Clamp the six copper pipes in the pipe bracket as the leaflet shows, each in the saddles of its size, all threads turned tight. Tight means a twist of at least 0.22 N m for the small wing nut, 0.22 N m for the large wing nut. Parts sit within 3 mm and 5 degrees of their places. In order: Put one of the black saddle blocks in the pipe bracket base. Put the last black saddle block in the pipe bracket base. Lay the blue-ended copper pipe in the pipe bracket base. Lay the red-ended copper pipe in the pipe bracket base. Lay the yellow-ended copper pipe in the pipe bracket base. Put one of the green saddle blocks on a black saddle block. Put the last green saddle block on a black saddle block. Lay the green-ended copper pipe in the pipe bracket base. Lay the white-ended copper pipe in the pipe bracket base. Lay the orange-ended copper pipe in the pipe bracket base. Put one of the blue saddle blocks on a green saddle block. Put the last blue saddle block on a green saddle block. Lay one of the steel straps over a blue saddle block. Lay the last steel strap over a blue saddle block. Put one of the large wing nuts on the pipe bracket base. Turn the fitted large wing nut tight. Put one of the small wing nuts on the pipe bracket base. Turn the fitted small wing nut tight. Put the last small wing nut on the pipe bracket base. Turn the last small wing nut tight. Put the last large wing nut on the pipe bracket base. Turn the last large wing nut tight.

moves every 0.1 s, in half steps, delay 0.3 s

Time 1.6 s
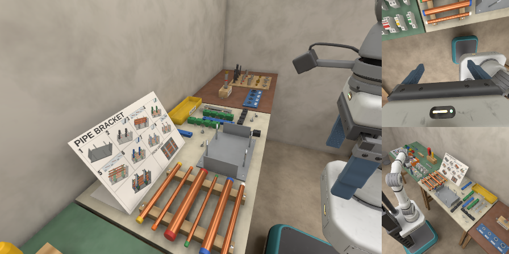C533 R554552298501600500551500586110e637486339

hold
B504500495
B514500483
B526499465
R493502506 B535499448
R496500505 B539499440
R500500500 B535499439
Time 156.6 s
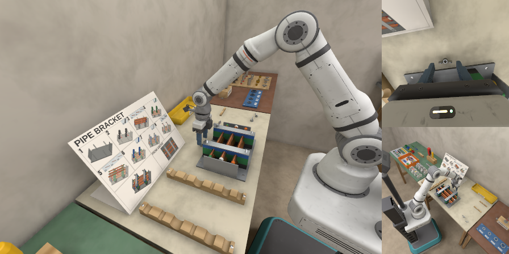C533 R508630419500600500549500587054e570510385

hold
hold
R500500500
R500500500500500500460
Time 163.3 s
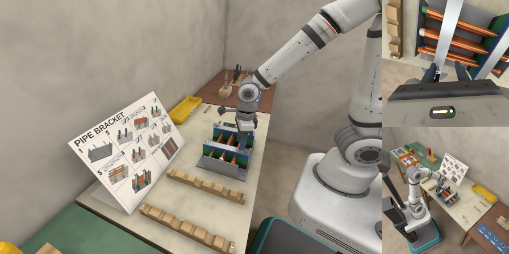C533 R545611387500600500507500600047e607488362

R538500492500488500500
R531500482500488500500
R515500474500488500500
R500500470501488498500
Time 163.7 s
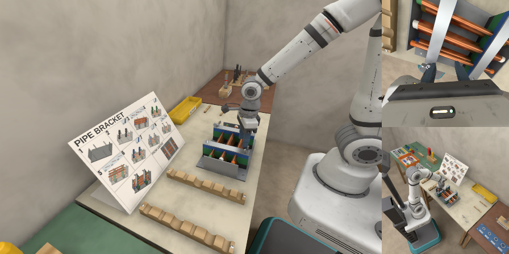C533 R550612391500600500499500600046e610488362

R487500469499490497500
R473500472498490499500
R461500484500488500500
R455500494500488500500
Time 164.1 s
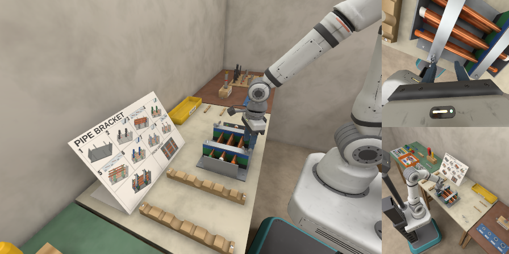C533 R553612387499600501491499600045e614487360

R456500508499490502500
R466500519499490502500
R482500527499490502500
R496500531500488500500
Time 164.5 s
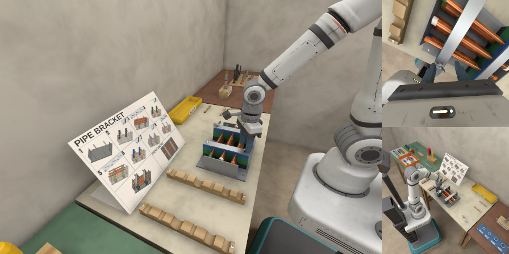C533 R547612383501600501484500599046e610488361

R511500531500488500500
R526500526502490501500
R533500514502490501500
R537500504500488500500
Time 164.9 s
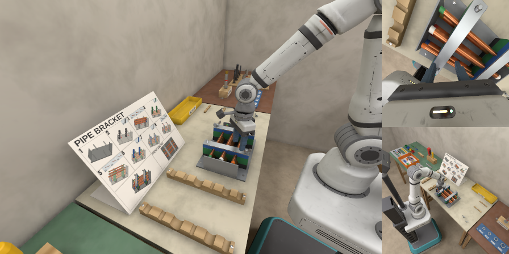C533 R543612387500600500476500597047e606489363

R532500490500488500500
R524500479500488500500
R510500471501488498500
R498500467499488497500
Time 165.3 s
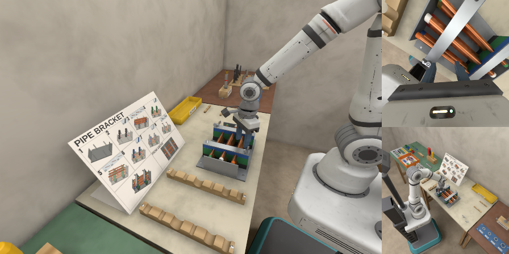C533 R548612391500600500469500595046e609488363

R481500466500490500500
R468500472500490500500
R457500483500490500500
R455500494498488499500
